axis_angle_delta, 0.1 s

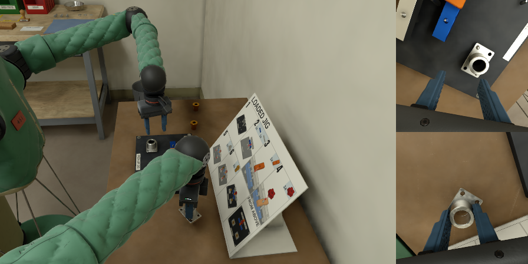R 650 -418 66, 1 0 -100, 33 94 0, 33. L 596 -52 84, 0 0 -100, -98 -18 0, 50. Camera 518 -960 764, 20 77 -61, 97 -22 4

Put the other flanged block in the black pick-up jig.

right position: -2.3 5.3 0.8; rotation: -0.04 0.06 -1.00 7.5; gripper: 0.0
left position: 3.7 4.3 0.2; rotation: 0.01 0.06 1.00 1.0
